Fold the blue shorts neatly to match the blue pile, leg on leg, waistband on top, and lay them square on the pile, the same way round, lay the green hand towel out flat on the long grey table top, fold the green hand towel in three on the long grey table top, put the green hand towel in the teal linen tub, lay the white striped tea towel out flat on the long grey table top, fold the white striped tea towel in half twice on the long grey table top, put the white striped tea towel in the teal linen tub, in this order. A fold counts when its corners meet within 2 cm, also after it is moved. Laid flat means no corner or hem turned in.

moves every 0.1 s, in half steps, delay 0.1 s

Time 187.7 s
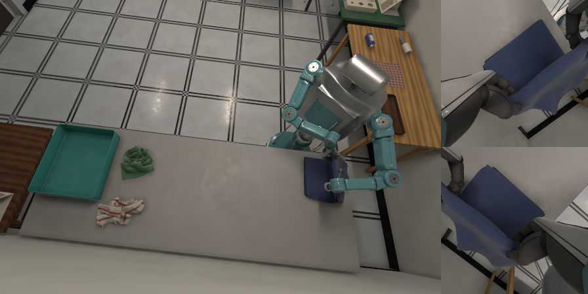C567 R706809365585549479451587502005t515538624i522557625m505558625e630779426 L702809318587549504549413493005t516460622i522441625m505440624e742761319

R500502500
R500502500e497506497 Le498506499
hold
hold
hold
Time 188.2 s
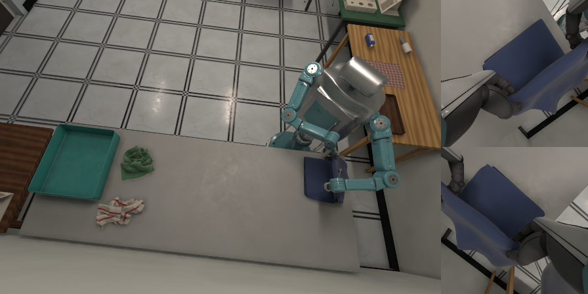C567 R706810365585549479451587502005t515538624i522557625m505558625e629782425 L702810318587549504549413493005t516460622i522441625m505440624e742763319

hold
hold
hold
hold
hold
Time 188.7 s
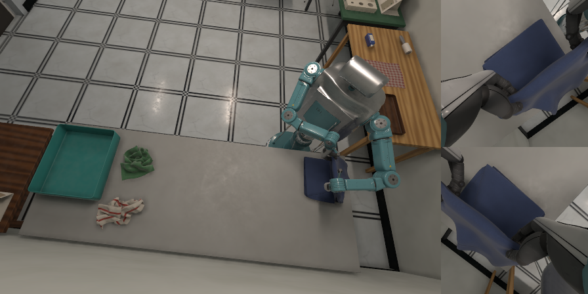C567 R706810365585549479451587502005t515538624i522557625m505558625e629782425 L702810318587549504549413493005t516460622i522441625m505440624e742763319

hold
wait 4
R494504500 L494504500
R487510502e485492503 L486508501e487496500
R480516504e473484503 L480514501e479492497
R476518503e468480504 L475518502e474492496
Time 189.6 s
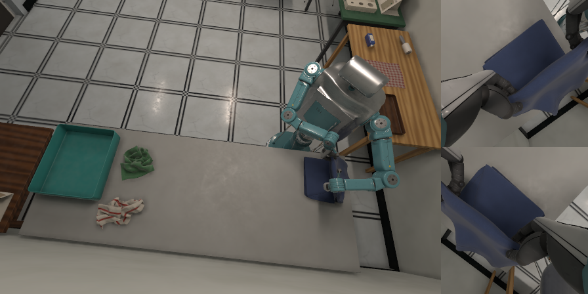C567 R705811365585549479451587502005t515538624i522557625m505558625e628781425 L701811318587549504549413492005t516460622i522441625m505440624e740763319

R472522502e467484508 L472522502e470494498
R469522502e470494514 L467524501500500500500e464494498
R466524502e476504519 L467524501e463494500
R466524502 L468524504e463502503
R468524504501500498500 L468524504500500500500
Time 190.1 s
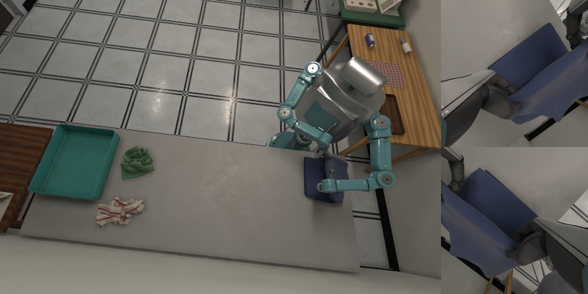C567 R699816365585548479451587502005t515538624i522557625m505558625e621779428 L694816319588548504548413492005t516460622i522441625m505440624e732761318

R468526504500500497500 L469526502
R468526504 L467524501498500499500
R468524504 L466524502
R468524504 L468524504
R468524504 L468524504500500500500
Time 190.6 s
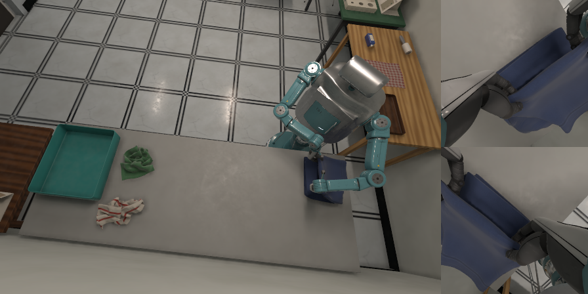C567 R690823366586547479452588502005t515538624i522557625m505558625e616781433 L685823319588547504547412493005t516460622i522441625m505440624e722764320

R468524504500500497500 L468524504
R466524502 L468524504
R469522502 L469522502498500499500
R473520503 L473520501
R479516503 L479516503
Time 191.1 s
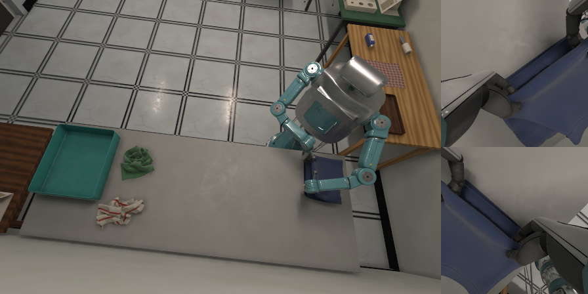C567 R681829367586546479453588502004t515538624i522557625m505558625e613784438 L676829320588547504547412493005t516460622i522441625m505440624e713767324

R485512503 L485512503500502500500
R490506502 L492506501
L496502499500500500500
hold
hold
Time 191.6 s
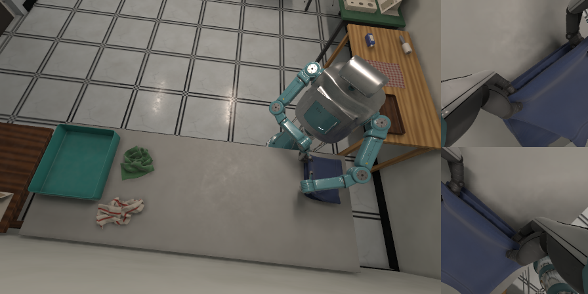C567 R677832368586546479453588502004t515538624i522557625m505558625e611785441 L673832321589546504546412493005t516460622i522441625m505440624e708769326

R497500500 L496500502
R493502502 L492502503
R489504504 L489504504502500501500
R486506507 L486504504
R483506507 L483506507
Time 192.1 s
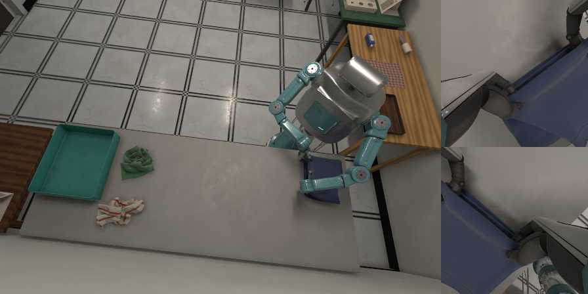C567 R676832368586546479453588502004t515538624i522557625m505558625e611785441 L671832321588546504547412493005t516460622i522441625m505440624e707769327

R481506507 L481506507
R481506507 L482506506
R483506507502502501500 L485506505
R488506505 L488504505500500503500
R492504503 L490504505
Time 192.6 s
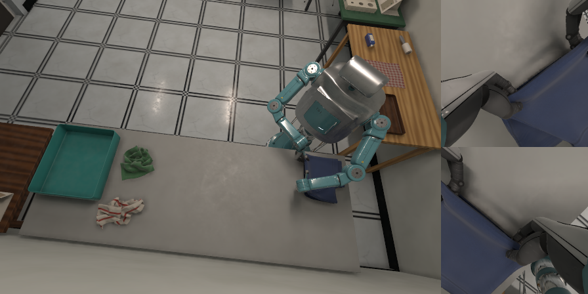C567 R672834370586547478453588502005t515538624i522557625m505558625e609785444 L667834323588547504547412492005t516460622i522441625m505440624e702770329

R493502502
L497500500
hold
R500500500
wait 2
R500500500499500502500t501513496i499491497m500496499 L500502500t500491497i499509497m500503499
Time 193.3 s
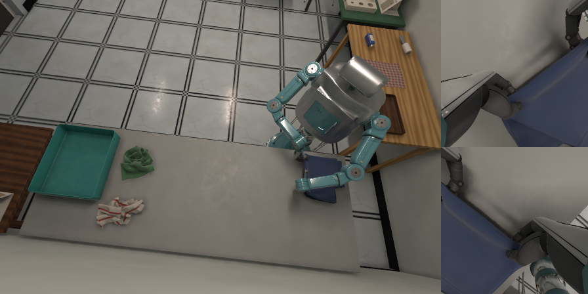C567 R671835370586547478453588503004t515538624i522557625m505558625e608785445 L666834323588548504548413492005t516460622i522441625m505440624e701770330

Rt501505499i499496499m500499500 Lt499499500i499503499m500501500
R499500502500498503500t500495500i500504500m500504500 L498502499t499507502i500498501m500498501
R497502500500498503500t500497500i500501500m500501500 L498502499t499508502i500497501m500499501
Rt500492500i500507500m499506500 L498502499500498503500t499512501i500493500m499495500
R500502500500500503500t500495500i500503500m499502500 L499502502t499505501i500498500m499500500
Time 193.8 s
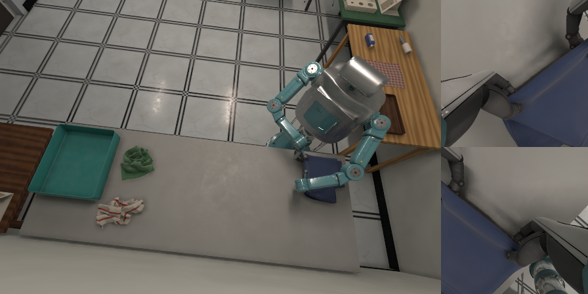C567 R670835370585548479451587502011t515534624i521560625m505561625e608785444 L666835323588548504548413492012t515465624i521439626m505438625e701770330

R499502502t499490500i500509499m500507500 L499502502500500503500t500506500i500495500m500495500
R499502502500500503500t500498500i500502500m500501500 Lt501500500i500499500m500499500
R497502500t500495500i500505500m500506500e495492496 L500502500t500505500i500495500m500494500
Rt500499500i500501500m500502500 L498502499499500502500t500500499i500500499m500499500
R498502499t500493500i500506500m500507500 L497502500t500505500i500495500m500495500
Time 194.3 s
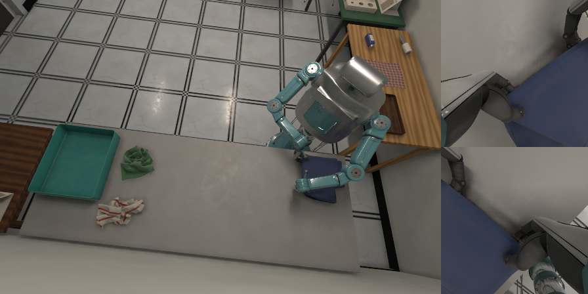C567 R670835370584550479449586502025t515526624i521567625m504566625e608784444 L665835323587549505550414492025t515473625i521433626m504434625e702770330

R497502500t500499500i500501500m500501500 L496500502t500501500i500499500m500499500
R493502502499500502500t500494500i500506500m500506500 L493500502502500501500t500506500i500494500m500494500
R489500501t500499500i500501500m500501500 L490502499t500501500i500499500m500499500
R483500501t500494500i500505500m500506500 L482500500t500506500i500495500m500495500
R472500502502500501500 L473500503t500505500i500495500m500495500
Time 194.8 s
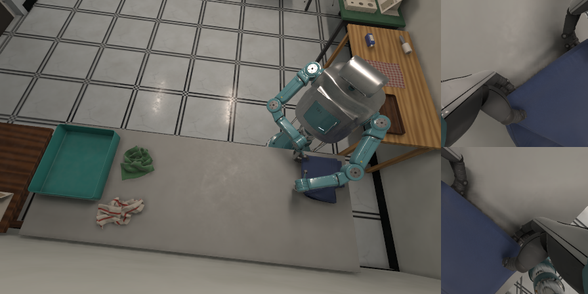C567 R669836370584551479449586502037t515521624i521573625m504573625e607784444 L664836323586550505551414492035t515478624i521428625m504428625e701771330

R466498502 L468498504500500503500i500496500
R466498502500500503500t500499500m500501500 L465498504t500501500i500501500m501500500
R469498502t500499500i500501500 L469498502500500503500t500502500i500499500m500499500
R473498503500500503500 L472500502500500503500
R476498503500500503500 L477500502
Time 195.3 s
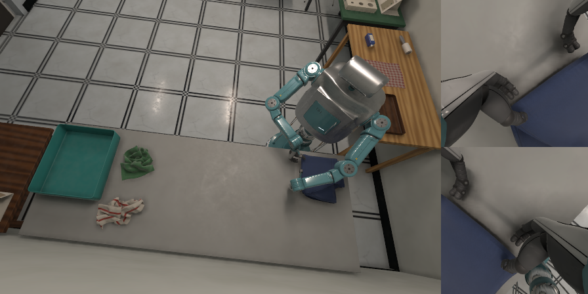C567 R661836371583552479447585502045t515517624i521577625m504577625e604782447 L656836324585552505552415492043t515482624i521425625m504424625e692770336

R482498503500500503500 L482498503499500502500
R489500501 L489498501
hold
hold
R500494500496498505500 L498494499502502507500
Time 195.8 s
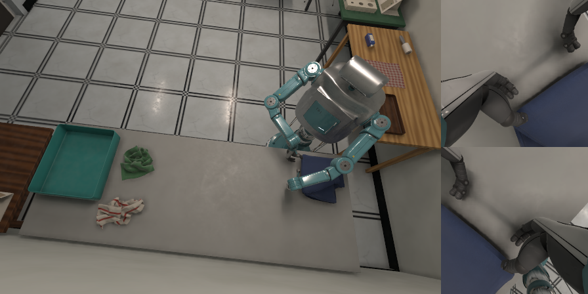C567 R657835372582553479446584502046t515516624i521577625m504577625e603781448 L652835325585553505553416492046t515484624i521423625m504423625e688769339

R497486500494496510500 L497486500504502511500
R494480500490496515500 L497478500507502517500
R493476502487494518500 L497474500509502521500
R493472502486492522500 L496470499510502522500e546486465
R493470502485490524500 L496468499510504525500e546484465
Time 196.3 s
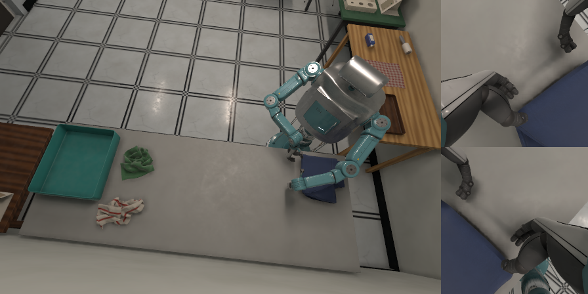C567 R656833372578559478439579496046t515516624i521577625m504577625e601779449 L651832325580560506561421489046t515484624i521423625m504423625e695768333

R493472502483490525500 L497468497511504528500
R494474500485488527500 L500470497511504528500
R497478500486488525500 L501474498509504529500
R500482500485488524500e495478490 L503478497509504529500
R500484500485488524500 L503480497509504529500
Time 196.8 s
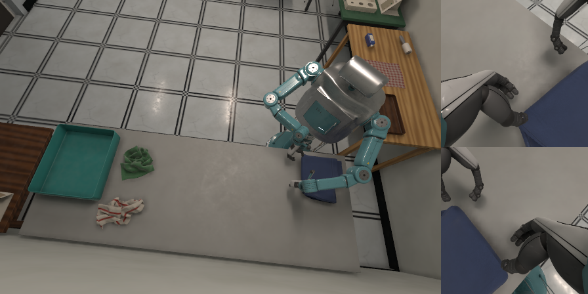C567 R653825372564573475423560478046t515516624i521577625m504577625e598773448 L650824324561579509578442479046t515484624i521423625m504423625e708766325

R500484500486486525500 L504482495509504529500
R500486500488486524500 L505484497508504531500
R501488498488486524500 L505484494508504531500
R501488498488486524500 L505484494508504531500
R500490497490486523500i500501500m500501500 L504486493508504531500
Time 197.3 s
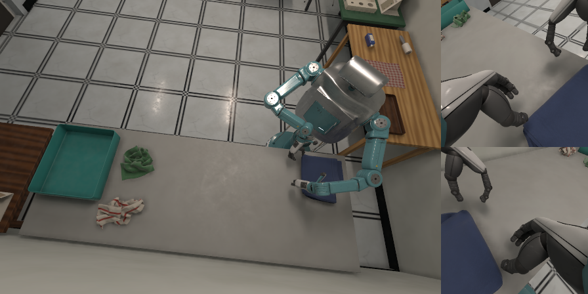C567 R653822372551582473416540463046t515516624i521577625m504577625e598769445 L650820324540591513589464473046t515484624i521423625m504423625e722767321

R501490496490486523500 L507486492508504531500
R501490496490486523500 L507488492508506531500
R501490496489486522500e503482487 L505490491508506531500
R500492497492486522500 L505490491508504531500
R501492496492486522500 L505490491505504531500
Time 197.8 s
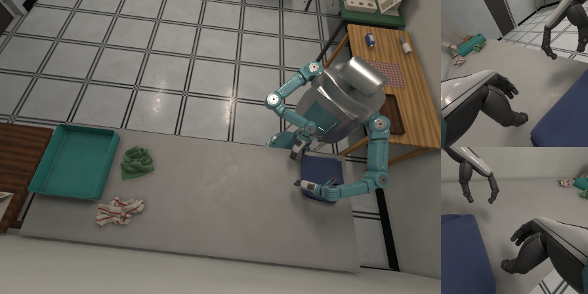C567 R652819371536588470415518450047t515516624i522578625m504578625e599766442 L650817322514597519594493467046t515484624i521423625m504423625e734769321

R501492496492486522500t500499500 L508492491505504531500i500499500m500499500
R501492496492486522500 L508492491505504531500
R501492496493486520500 L508492488505504531500
R502494494495486522500 L508494488505504531500
R501496493495486522500i500501500m500501500e507482482 L508496488505502531500t500501500
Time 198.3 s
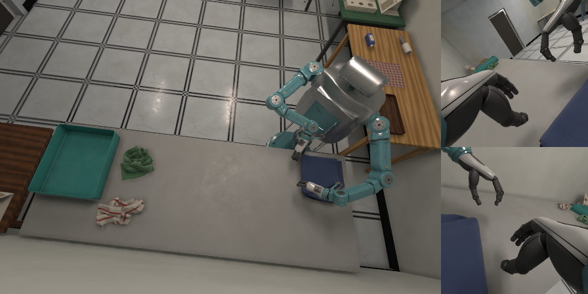C567 R652817369521592467422495437047t515516624i522578625m504578625e600762439 L651814319485596524590524464047t515484624i521422625m504422625e744773322

R501496493495486522500 L508496488505502531500
R501496493494486519500 L509496487505502531500
R501496493494486519500 L509498487505504531500
R501498493497486519500t500499500 L510500488505504531500t501501500i500499500m500499500
R501498493497488519500 L509502487504502530500e507520514
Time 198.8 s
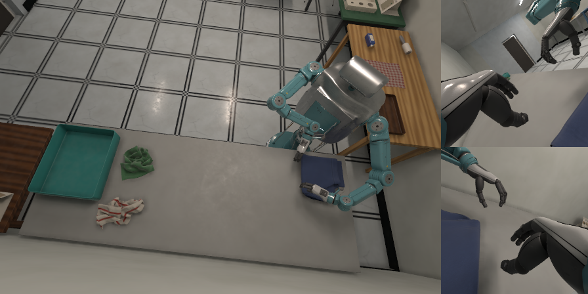C567 R652816368508593464434478429048t515516624i522579625m504579625e602759435 L652812316459586529579550463048t515485624i521422625m504422625e749779326

R500498494497490516500 L508502488503500527500
R501498496498492511500 L508502491503500521500
R501500496498492509500 L505502494501500514500
L503502497501500508500
R500500500 L501500498
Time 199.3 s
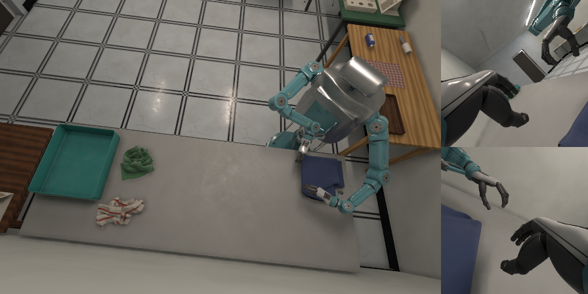C567 R652816366499593462444468423049t515515624i522579625m504579625e603757433 L653812313442575532566566464049t515485624i521421625m504421625e750783329

hold
hold
B499500501
B494502509
B484505523
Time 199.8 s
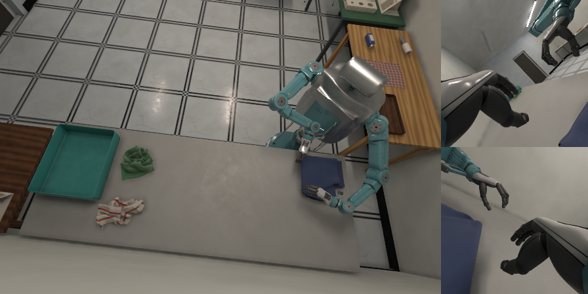C567 R652816366499592462445467423049t515515624i522579625m504579625e603756433 L654812313441574532565568465049t515485624i521421625m504421625e751784330

B473507539
B463509553
B456511563
B453512568
B453512568
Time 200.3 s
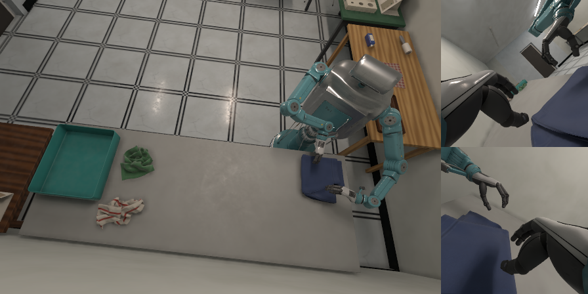C567 R679816365505592462458468415049t515515624i522579625m504579625e621756424 L689812314437574523570567475049t515485624i521421625m504421625e783784345

B456511564
B462509555
B470507543
B481505528
hold
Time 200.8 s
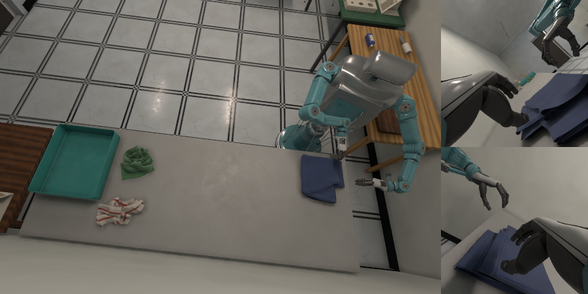C567 R719816373513592464477467408049t515515624i522579625m504579625e648757417 L740812324433574508573568491049t515485624i521421625m504421625e823784375

hold
hold
hold
hold
hold
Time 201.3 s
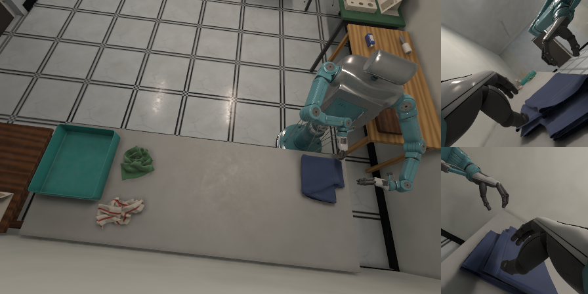C567 R721816373514592464479468408049t515515624i522579625m504579625e650757416 L743812325433574507573567493049t515485624i521421625m504421625e826784378

hold
hold
hold
L495502509501500502500
L491506518501500506500i500501500m500501500
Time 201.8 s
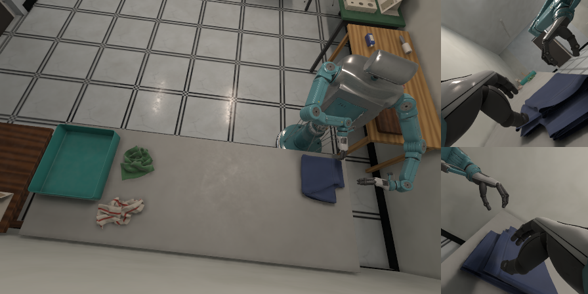C567 R721816373514592464479467408049t515515624i522579625m504579625e650757416 L743812325433574507573568493049t515485624i521421625m504421625e826784378

L486510527500500509500
L482514531501500511500t500499500
L477518536502500513500t500495500i500503500m500501500
L477524538502500513500t500498500i500502500m500502500
L476528537501500511500t500496500i500503500
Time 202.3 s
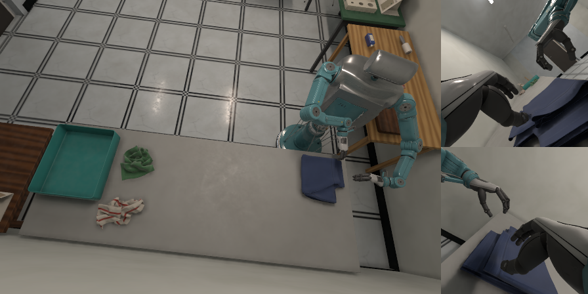C567 R721816373514592464479468408049t515515624i522579625m504579625e650757416 L739815332427568507568573493047t515484624i521422625m504422625e827789383

L474532533501500511500t500499500i500501500m500502500
L474534528500500509500t500497500i500503500
L474536524501500506500t500501500i500501500
L476538519t499500500m500501500e481518507
L479536512
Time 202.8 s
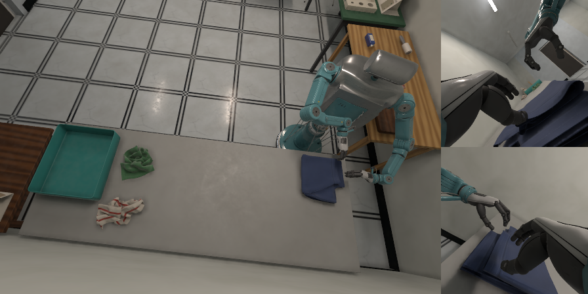C567 R721816373514592464479468408049t515515624i522579625m504579625e650757416 L732824341421561508561579494041t516481624i521426625m504424625e823797388

L485530505m500501500
L488522504t500499500
L495512503
hold
L500502500
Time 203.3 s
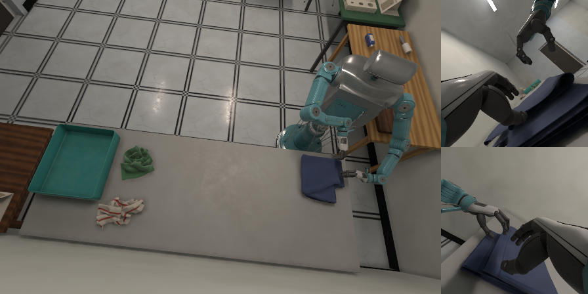C567 R721816373514592464479468408049t515515624i522579625m504579625e650757416 L729830343421561508561579494040t515481624i521426625m504425625e819799389

hold
hold
L500502500
L500504500
L500506500
L500506500
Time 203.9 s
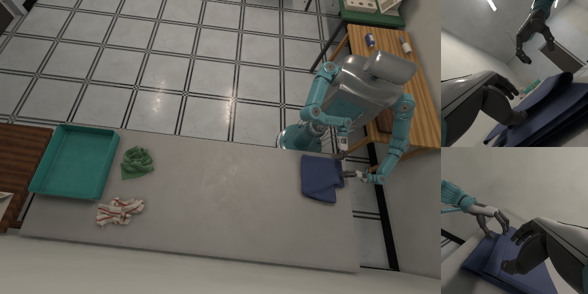C567 R721816373514592464479468408049t515515624i522579625m504579625e650757416 L729831343422561508561579494040t515481624i521426625m504425625e819800389

L499506498
L499506498
L500506500
L500506500
L500506500
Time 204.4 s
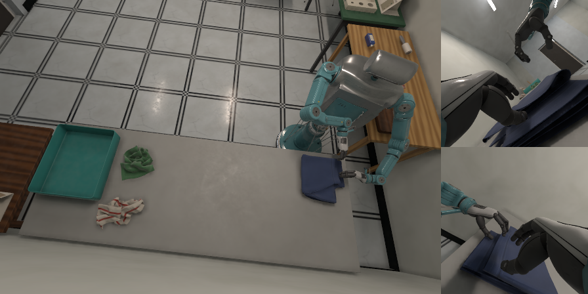C567 R721816373514592464479468408049t515515624i522579625m504579625e650757416 L728832343422561508561579494040t515481624i521426625m504425625e818800389

L500508500t500501500
L500508500
L500500500
Lt500504501
Lt500504501
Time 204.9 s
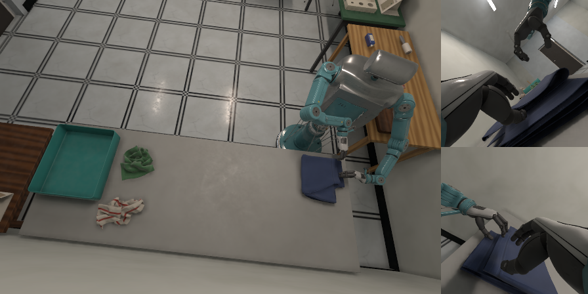C567 R721816373514592464479467408049t515515624i522579625m504579625e650757416 L729833342422561508561579494038t515478624i521426625m504425625e817800389

Lt500504501
hold
Lt500505500
hold
L499500498
L497500495t499505500
L494498492499500503500t499505500
L493496490500500504500
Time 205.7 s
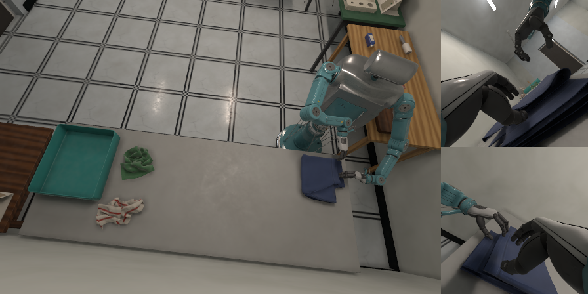C567 R721816373514592464479467408049t515515624i522579625m504579625e650757416 L728833342421561508561579494040t516480624i521426625m504425625e817800389

L490496489
L488498490499500503500
L484498495
L483500497t499500501m500501500
L484500499t500497500i500502500
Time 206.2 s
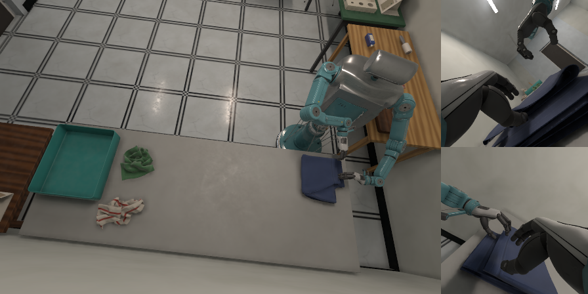C567 R721816373514592464479468408049t515515624i522579625m504579625e650757416 L725832340420559508559581494043t515483624i521426625m504425625e813801387

L484502499t501492499i500505499m500502499
L482500500t500498500i499500500m501500500
L482500500i500499500m500500501
L483500502t500501500m500500501
L485500501
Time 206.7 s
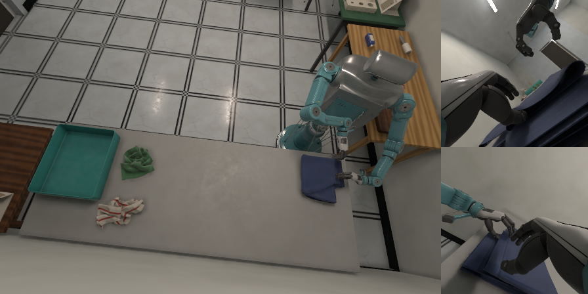C567 R721816373514592464479467408049t515515624i522579625m504579625e650757416 L721832340420559508559580494039t515480624i521427625m504426626e810802387

L487500502
L492500502
L496500500
L497500499
hold
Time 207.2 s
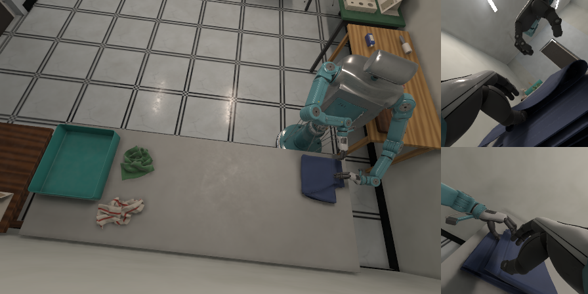C567 R721816373514592464479467408049t515515624i522579625m504579625e650757416 L718832340420559508559580494038t515480624i521427625m504427626e809802386

hold
L503502501t500499500i500501500m500503499
L504504500503500501500t500498500m500502499
L504504500t500494499i500504499m500503499
L504504500t500496500i500504500m500504500
L504504500t500497500i500504500
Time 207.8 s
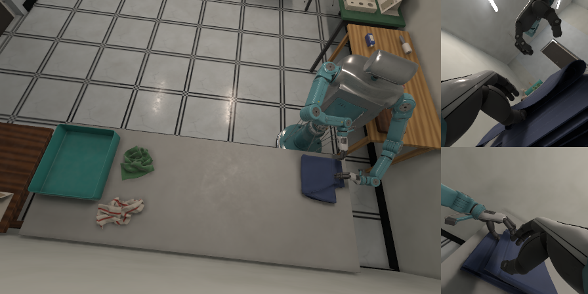C567 R721816373514592464479468408049t515515624i522579625m504579625e650757416 L719833340420559508559581495034t515478624i521428625m504429625e808802386

L504504500t500495501i500503501m500504501
L504504500t500497500i500504500m500504500
L504502500t500495500i500505500m500505500
L506502499t500496500i500505500m500505500
Li500505500m500505500
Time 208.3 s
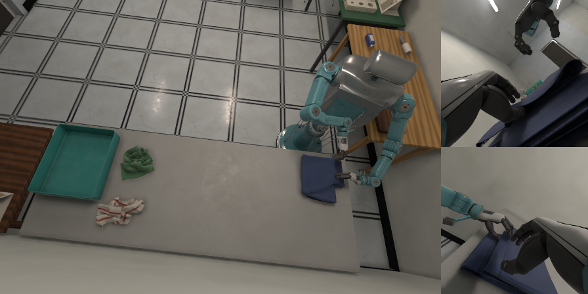C567 R721816373514592464479468408049t515515624i522579625m504579625e650757416 L720834340420559508559581495022t515472624i521435625m504435625e809802387

L502502499t500496500i500504500
Lt500498500i500501500m500501500
Lt500496499i500503499m500502499
Lt500493498i500505498m500503499
hold
hold
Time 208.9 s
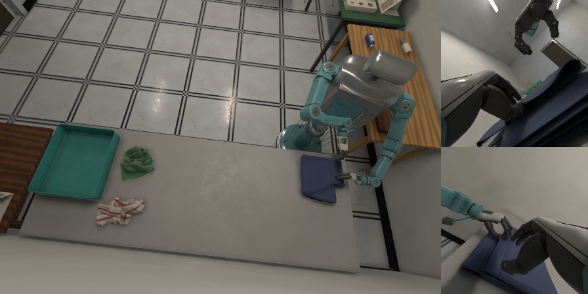C567 R721816373514592464479468408049t515515624i522579625m504579625e650757416 L721834340420559508559581495009t515465624i521442624m504441625e809802387

Lm500501500
Li500501500
Lt500499500m500501500
Lt500498500
Li500501500m500501500
Lm500501500
Li500502500m500502500
Lt500498500
Lt500497499
Li499503499m500502499
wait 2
L504500500
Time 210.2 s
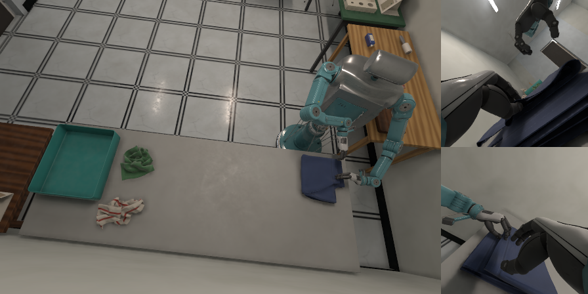C567 R721816373514592464479468408049t515515624i522579625m504579625e650757416 L721834340420559508559581495001t515461623i521446624m504445624e809802387

L506500499
L511500499
L513500498
L513500498
L514500497
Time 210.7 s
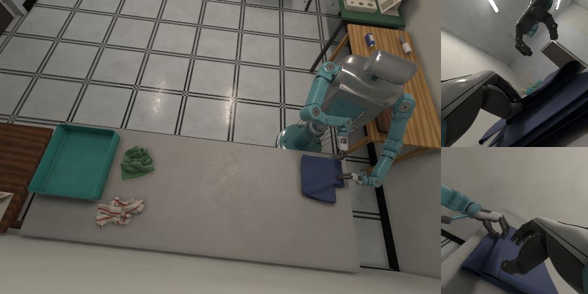C567 R721816373514592464479468408049t515515624i522579625m504579625e650757416 L723834340420559509559581494001t515461623i520446624m504445624e810802387

L517500498
L517500498
L517500498
L517500498
L517500498
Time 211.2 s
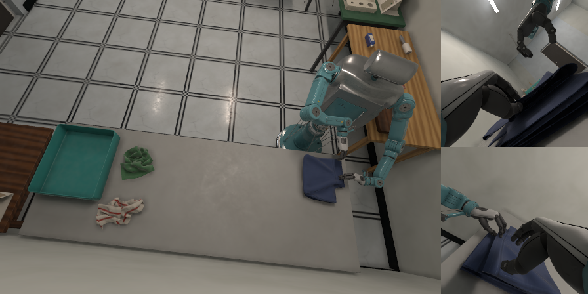C567 R721816373514592464479468408049t515515624i522579625m504579625e650757416 L727834339420559508559581495000t515461623i520446624m504445624e812802387

L515500499
L515500499e513494498
L515500499e513492498
L514498497
L513500498
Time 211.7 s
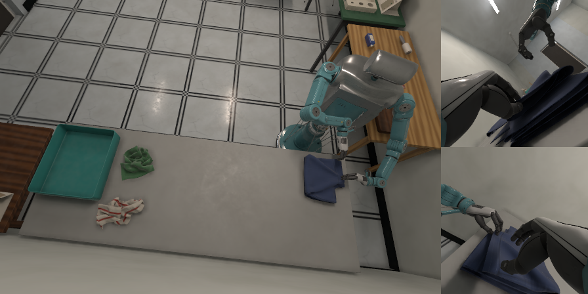C567 R721816373514592464479467408049t515515624i522579625m504579625e650757416 L731834339420559508559581495000t515461623i520446624m504446624e815800387

L513500498
L509500500
L504500500
hold
hold
hold
